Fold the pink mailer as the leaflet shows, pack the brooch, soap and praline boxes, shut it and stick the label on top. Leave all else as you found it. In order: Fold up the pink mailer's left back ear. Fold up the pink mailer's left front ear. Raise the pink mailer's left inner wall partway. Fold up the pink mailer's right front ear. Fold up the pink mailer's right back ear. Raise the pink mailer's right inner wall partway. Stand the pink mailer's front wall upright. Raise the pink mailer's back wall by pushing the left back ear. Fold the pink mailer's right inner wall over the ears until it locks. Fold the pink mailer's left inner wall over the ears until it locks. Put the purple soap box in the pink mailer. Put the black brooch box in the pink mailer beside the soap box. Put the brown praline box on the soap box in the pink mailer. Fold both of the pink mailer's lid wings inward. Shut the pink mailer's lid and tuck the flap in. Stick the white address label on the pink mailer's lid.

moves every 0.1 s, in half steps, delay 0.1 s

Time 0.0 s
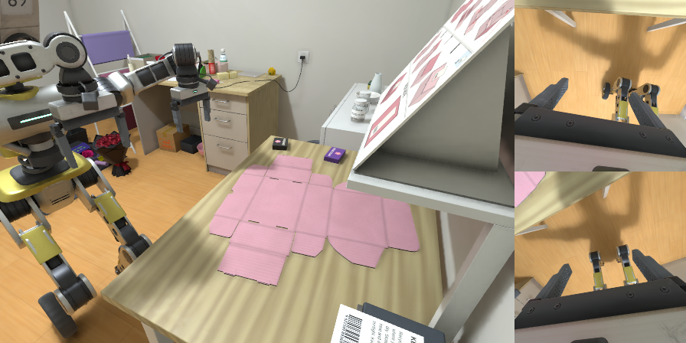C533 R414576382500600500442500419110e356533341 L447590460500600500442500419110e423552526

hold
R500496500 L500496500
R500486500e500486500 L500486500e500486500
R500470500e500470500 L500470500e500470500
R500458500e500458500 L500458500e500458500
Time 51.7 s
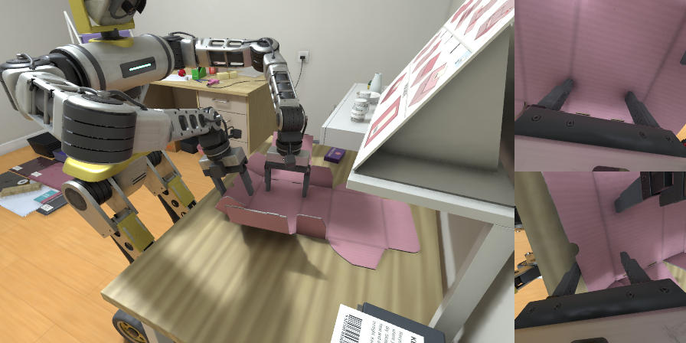C533 R489613398530595499592471472071e448539333 L521621409499600494404500527095e507538477

R536490487517498524469
R525508493522498531500
R517526495520498532460
R508542498512498521475
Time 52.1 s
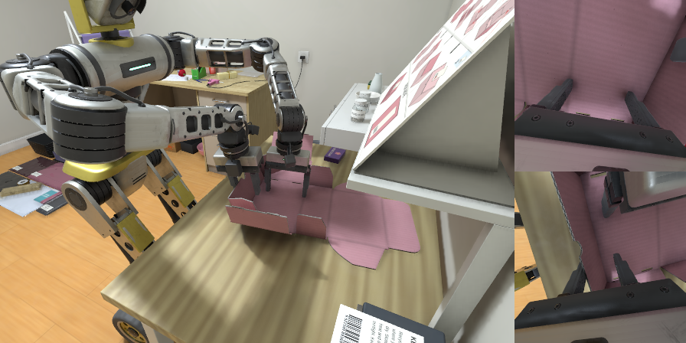C533 R495612396511598513596493472026e448541333 L521621409499600494404500527095e507538477

R502550499e504520507
R500540500e504516507
R502522499500500500484e501508502 L496522507500502500493
R502516499e501508502 L509490510498502501500
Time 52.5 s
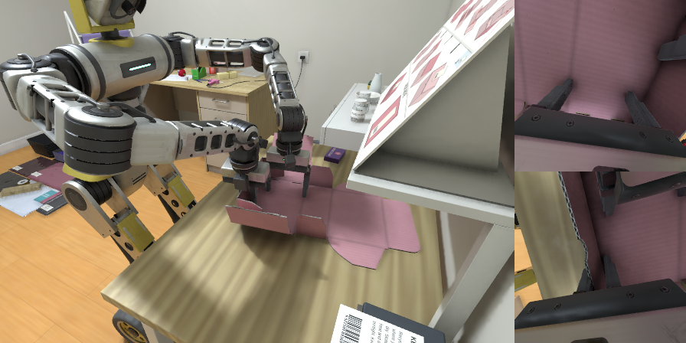C533 R495620396505598517596500472004e448545334 L521621409499600494404500527095e507538477

R502522499 L525452516496502501500
L543420510494500502500
L548420513496500501500
L564444521e500476513
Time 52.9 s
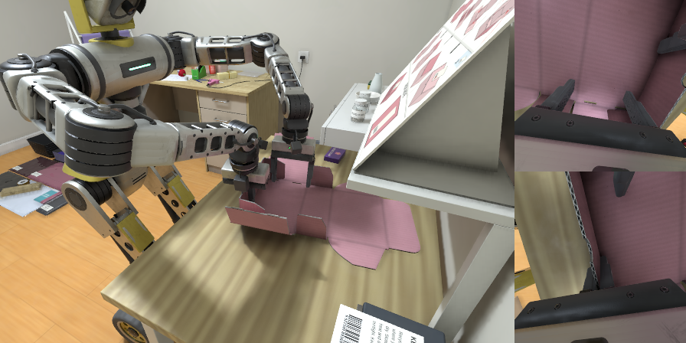C533 R495620396506598517596499472002e448545334 L527609412498600492404500527088e507533483

L577468528e499490504
L580490531502500501500e498502494
L573506529504500499500
L552528520
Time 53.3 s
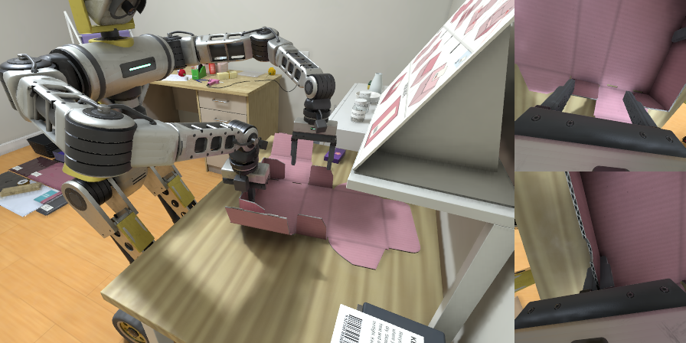C533 R495620396506598517596499472002e448545334 L542603418498600492404500528088e507532482

L528546509
L513556502
L506556500
L502538499
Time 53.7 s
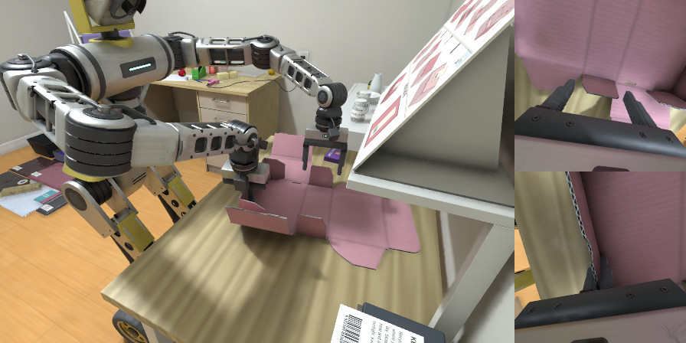C533 R495620396506598517596499472002e448545334 L548612420498600493404500528088e507539479

hold
hold
hold
L489502505
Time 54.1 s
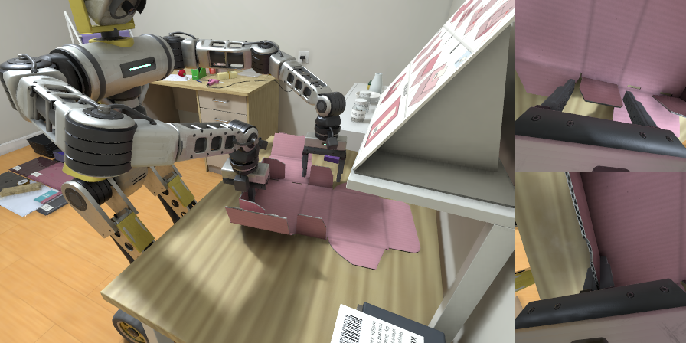C533 R495620396506598517596499472002e448545334 L548615420499600493404501528088e507540479

L478502509
L477494507
L480486504
L474476505502502506500
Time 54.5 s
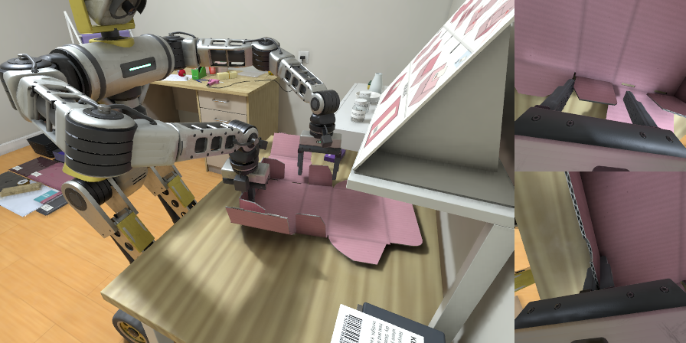C533 R495620396505598517596499474003e448545334 L544613422500600492404502527089e507537484

L469468509502502508500e501474516
L460466512503500510500e500472521
L450470515504500513500e498476523
L440478515504502515500e498484523
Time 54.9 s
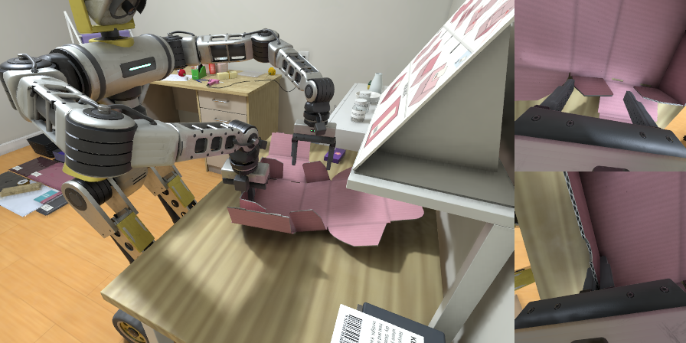C533 R495620396505598517597500474003e448545334 L537605424497600493404499527090e507531489

L436488517506502515500e497484524
L436500517506500513500
L440512515503500512497
L449524511502502506500
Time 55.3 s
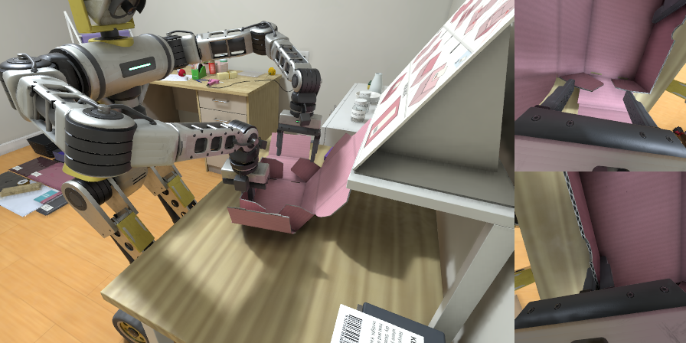C533 R495620396505598517597500474003e448545334 L525601426492600494404494527087e506528495

L460530505500502500493
L471536502501500496500
L482536501501500496493
L496532499500500500500
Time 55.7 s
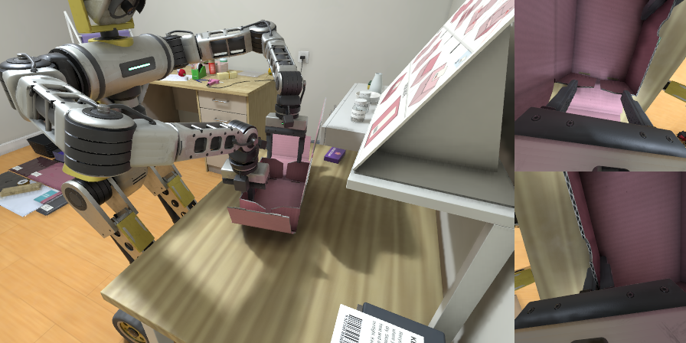C533 R495620396505598517597499474003e448545334 L520603427499600493404501528073e506527498

R503522497499506502522 L498530499501500502495
L499530498
R506518498
hold
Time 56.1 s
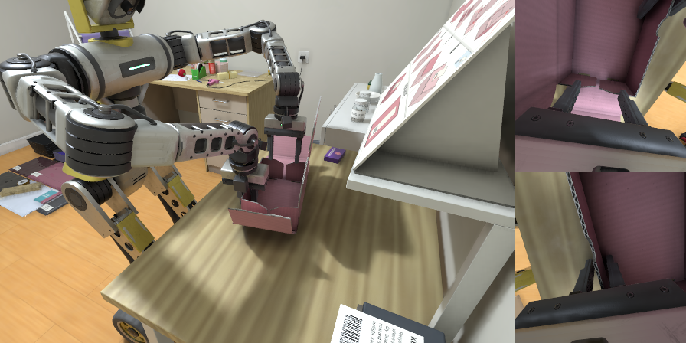C533 R495621396505599516596500472023e449545334 L520604427499600493404501528068e506528497

R505510496
R504476493
R502434485
R496408485502502499500
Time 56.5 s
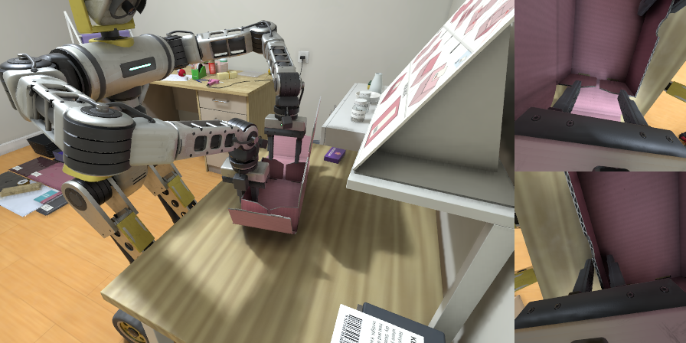C533 R495614395505599516596500472025e447542332 L520604427499600493404501528067e506528497

R488410481504506501515
R470432467510518505500e455464459
R451458452517532510500
R437480439524544512500
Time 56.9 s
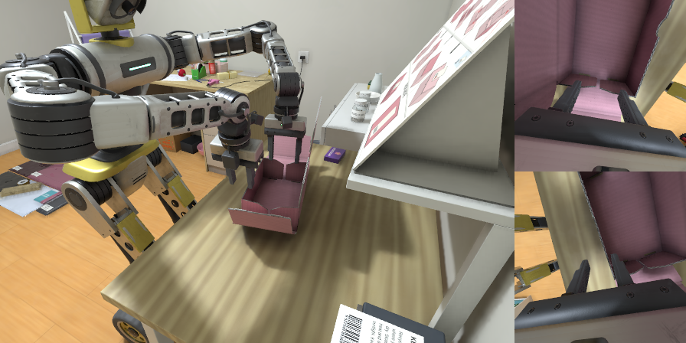C533 R488599388505597523591505459040e437535323 L520604427499600493404501528067e506528497

R431494428529552512500
R439504420531554514500
R454512413532556516500
R471522406532558516500e386516473
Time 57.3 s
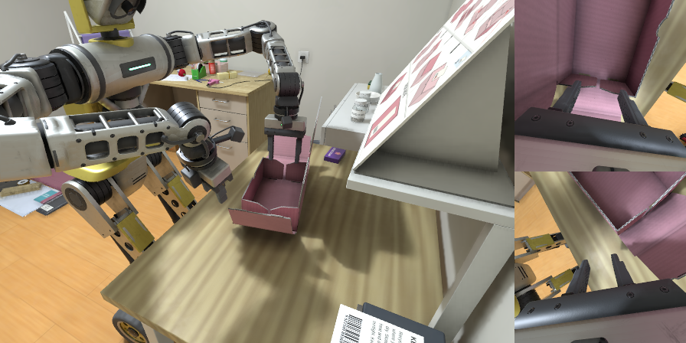C533 R475598371509591541567525430040e410539310 L520604427499600493404501528067e506528497

R488528401531558514500e406512486
R506528407529556514500e436512494
R522526417527550513500e468512499
R542522436522542510500e504508501
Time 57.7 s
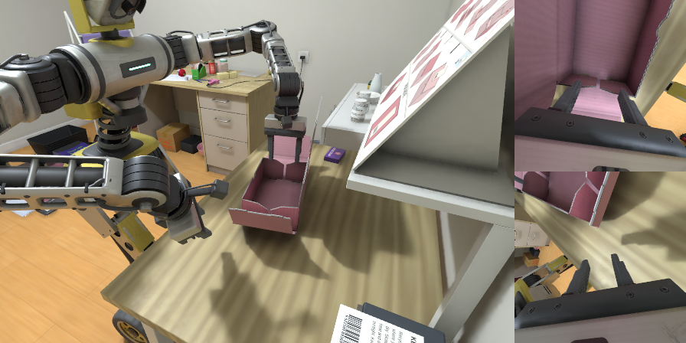C533 R475604351521581555531548418040e395542308 L520604427499600493404501528067e506528497

R559518452519536509500e528510502
R571514465517532508500
R577514471515530508500
R580514475514528506500
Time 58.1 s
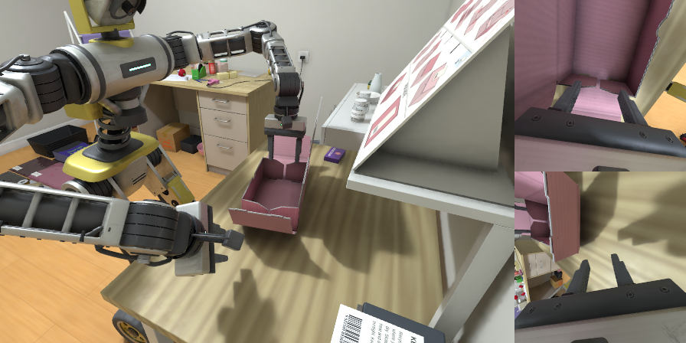C533 R489607343530575559507560420040e403544309 L520604427499600493404501528067e506528497

R574512476512526507500
R546508485507518504500
hold
hold
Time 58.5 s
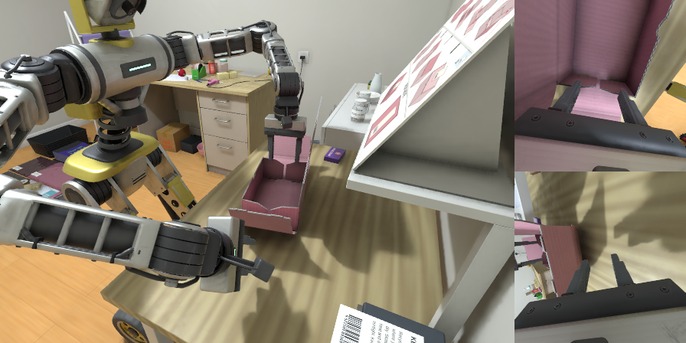C533 R499608339536572559495565424040e410547311 L520604427499600493404501528067e506528497

R502502499
R507500508500498500500
R524492555501494502500
R541484605501492504535e550490515
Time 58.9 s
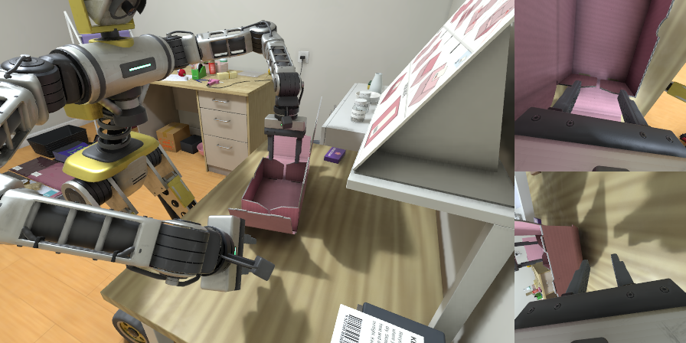C533 R501607344535572560496565424040e413547311 L520604427499600493404501528067e506528497

R540490615e555488517
R530502597e544494516
R518504570496500501500
R515496550492500500500
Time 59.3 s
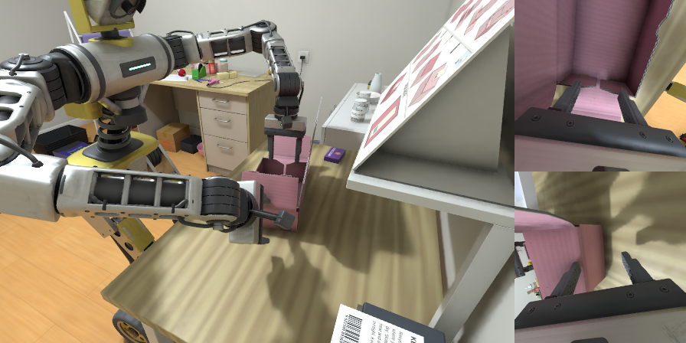C533 R507606365533573560497564424074e423545315 L520604427499600493404501528067e506528497

R512492540492502500500
R514490542492502500496
R514494540485504500500
R513500536480504502490
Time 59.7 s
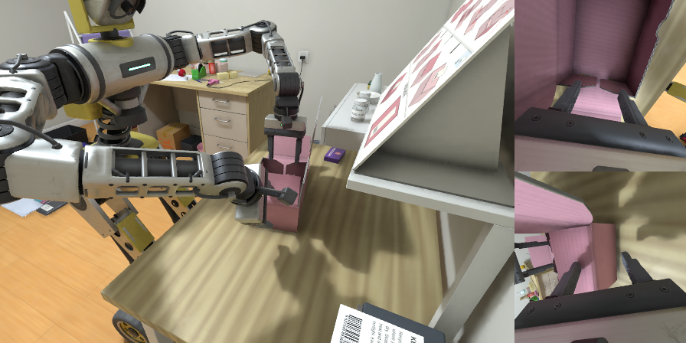C533 R509603373534578553495558418070e427540317 L520604426499600493404501528067e506528497

R511502532478506502500e538454522 Le503512495
R512506526475508501494
R514518513465510494500
R514532498455514488492
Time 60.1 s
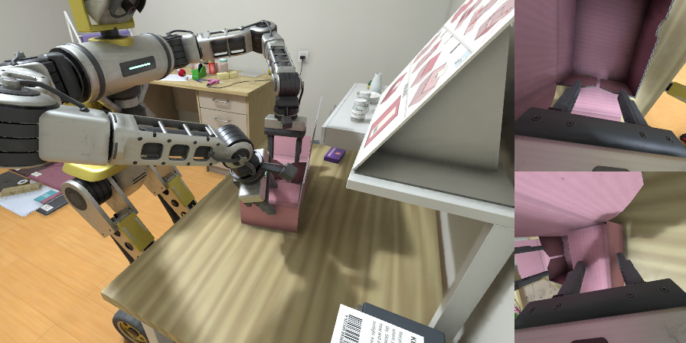C533 R511604378538586534491540409058e436530322 L520604426499600493404501528067e506528497

R516536491452516485500
R519536486454518484493
R520532484464518485500
R520526484473514487491
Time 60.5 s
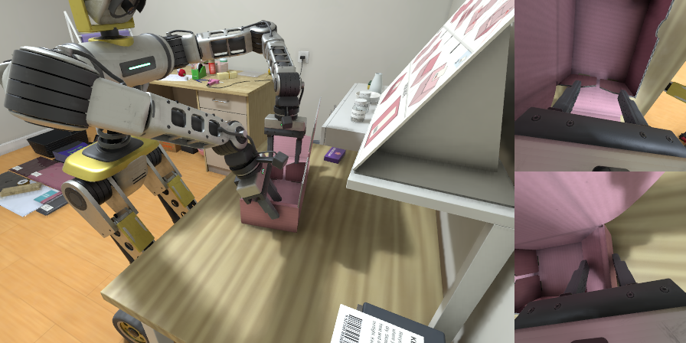C533 R514611377550587501482511402043e445526331 L520604426499600493404501528068e506528497

R516526483480512487500
R514522485482510489500
R511516488
R507506496496502499500
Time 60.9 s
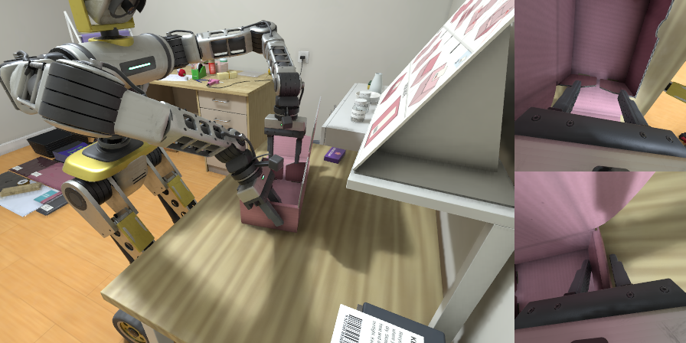C533 R517615374556582487476501403035e449530334 L520604426498600493404501528068e506528497

R503504497
hold
R501502498500500500491
R499502490496500501500
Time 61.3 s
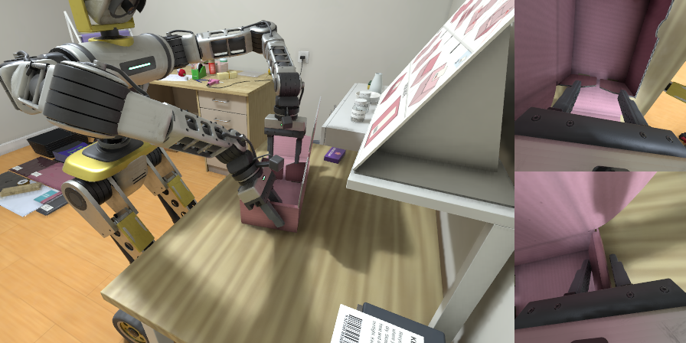C533 R517615374556582486476500403025e449530334 L520604426498600493404501528068e506528497

R497502484492500502500
R499500488
hold
hold
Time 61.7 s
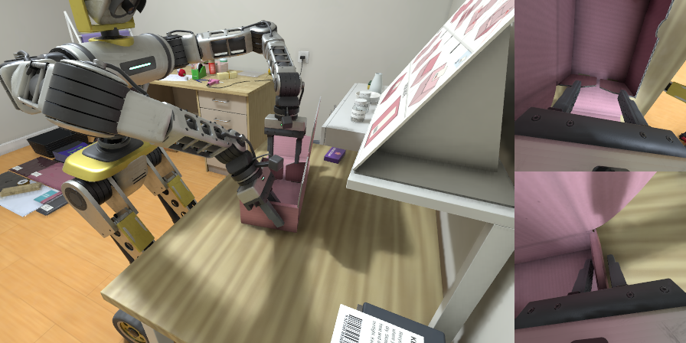C533 R516615373555582484477497403026e449530334 L520604426498600493404501528068e506528497

R500502494498502501482
hold
hold
hold
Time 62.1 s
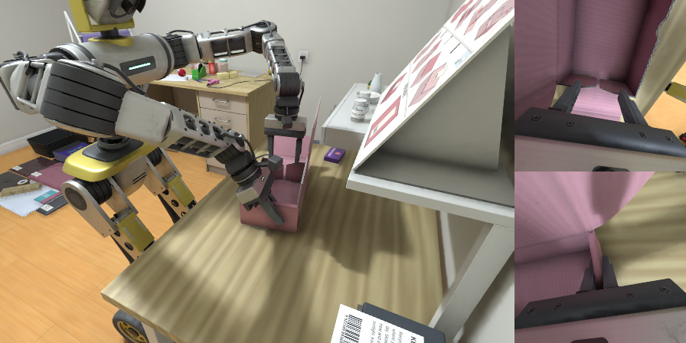C533 R516614372556582484476498403009e448530334 L520604426499600493404501528068e506528497

R501504498
hold
R501506498
R501510498
R501516498
R501524498
R501530498
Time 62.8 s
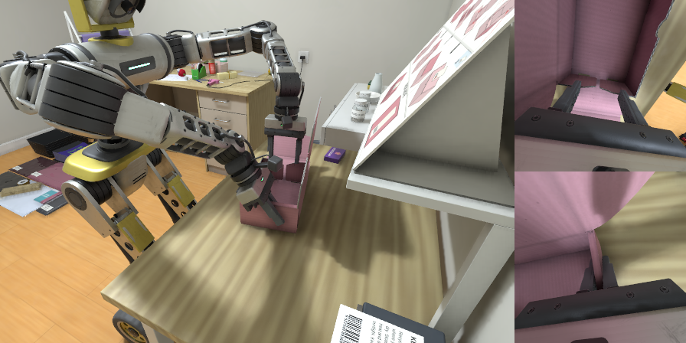C533 R516615372556581485476498403010e448531333 L520604426499600492404501528068e506528497

R500530492487500506500
R499530488476500509504e522520525
R497530484472502510500e522522527
R497530484471502508507e522526527
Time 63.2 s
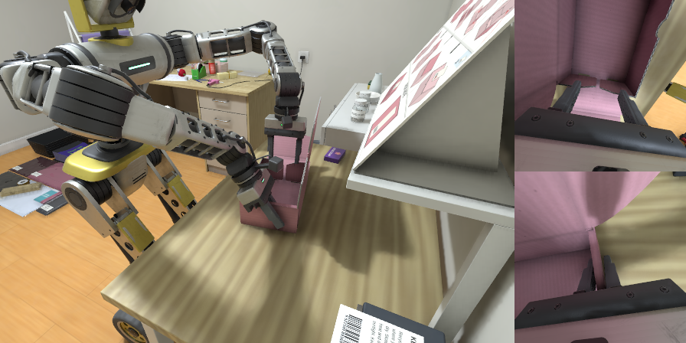C533 R516616371554581477478487403016e451532336 L520604426499600492404501528068e506528497

R497528484479504506500
R499526490
hold
hold
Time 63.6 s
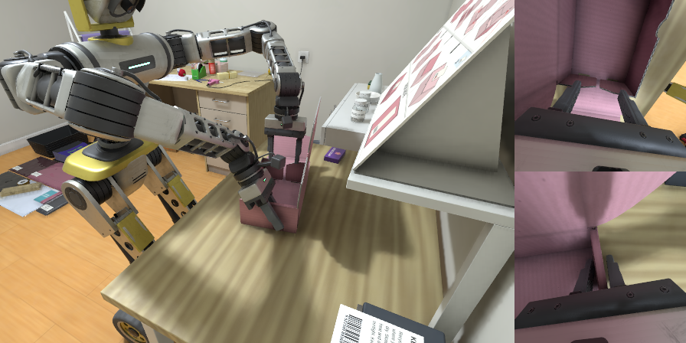C533 R516617371552581471478480405023e452533338 L520604426498600492404501528068e506528497

hold
R501524496507502496485 L495504497504496501472
R500520500519502494500 L487480491508494500500
R500518500523502493500 L460466491506494498500e495468491
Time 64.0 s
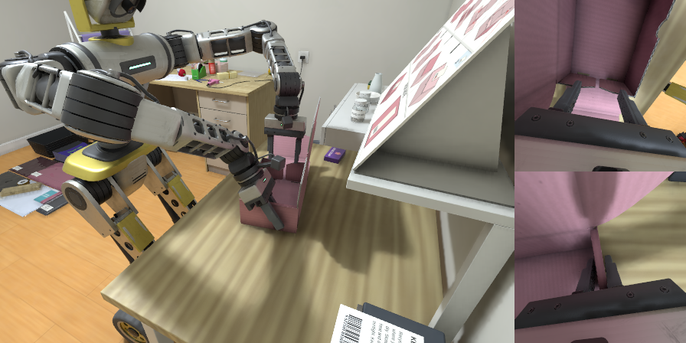C533 R516617372553582479477490403014e449534334 L518602425498600495403500526039e506526496

R501516502519502492500 L435464504
R502516499508502493500 L418478520499492502500
R502516499501500496500 L415488529495486506500
L427496542489470512500
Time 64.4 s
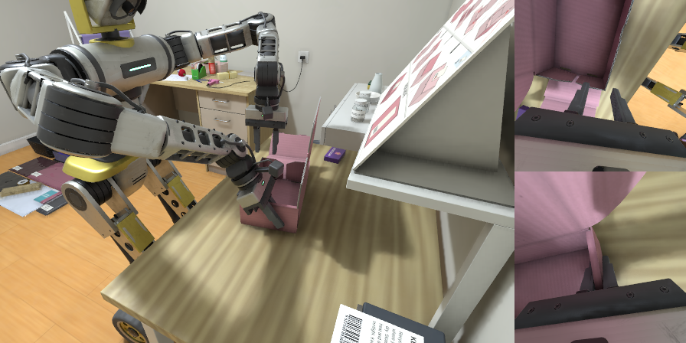C533 R516617372554583487476500403009e446536331 L502596429498600494402499519040e504521501

L448502551481454520500e474512595
L469508559476444526500e459528618
L486514567474440526500e441538627
L505520574474438526500e423544629
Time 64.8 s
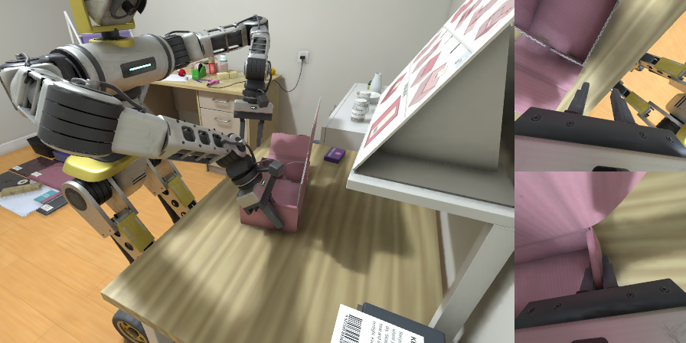C533 R516617372554583486476500403009e446535331 L494598442488596475403483482040e495527525

L523522579472438527500e405548624
L541526582474440526500
L552528579476442524500
L563526559477446521500
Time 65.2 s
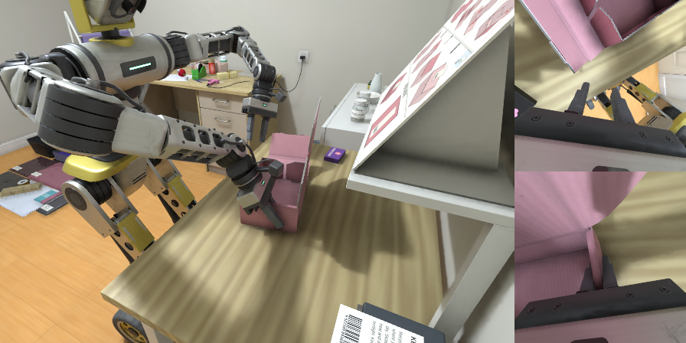C533 R516617372554583486476500403009e447535331 L501602459488586450425459448040e475536547

L573524537481452520500
L585520513484458517500
L591516492486462515500
L597514482486464515500
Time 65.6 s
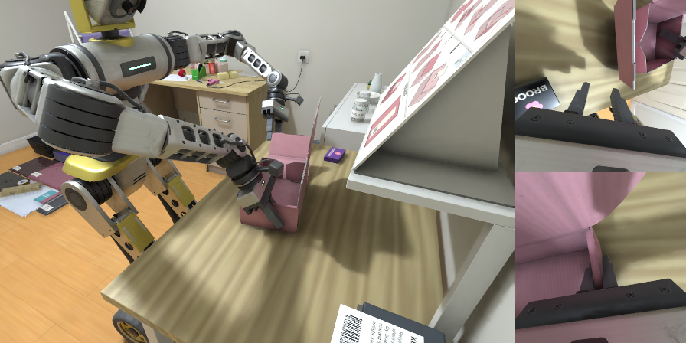C533 R516617372554583486476500403009e447535331 L518607463496577436452442434040e475538547

L591514482485468513500e546504466
L557510490492480507500
L522502496
L501500498500498500500
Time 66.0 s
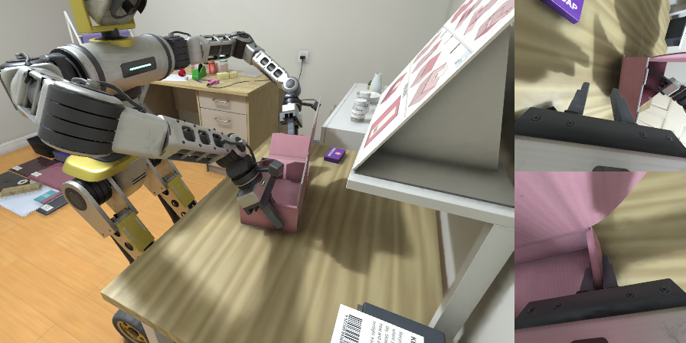C533 R516617372554583486476500403009e447535331 L531608461501572431467435432040e482538542

hold
L497500490
L486492446501500502500
L474484397501500504535
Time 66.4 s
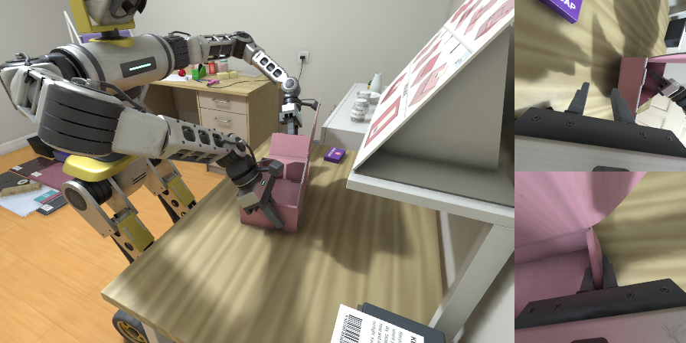C533 R516617372554583486476500403009e447535331 L530607456502572431467435432040e483538541

Re502512501 L471490386e553482445
L475500401e550482442
L483502428504500499500
L489496449507498496500
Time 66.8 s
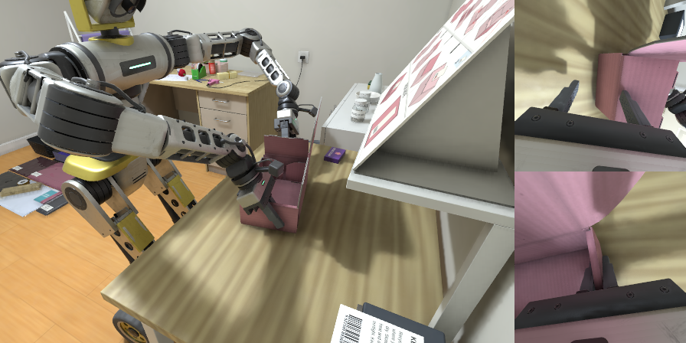C533 R516617372554583486476500403009e447535331 L524606435501573432468436431075e493534529

L492490459509498495500e521480465
Re501508504 L492488457509498495496e518486470
L490494457513498494500e523478456
L493500462519496492491e525472449
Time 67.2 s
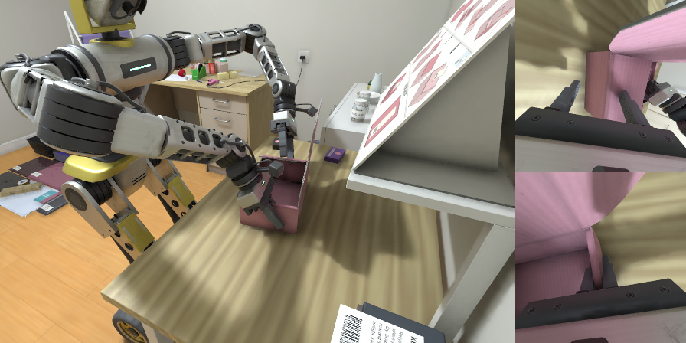C533 R516617372555583486475500403009e447535331 L522603427505578437466442426069e497529522

L495502468522494491500e521478452
L498504473524492489495e520486453
R501516502 L506518484529490479500e520498448
L515532494535486469492e522508441
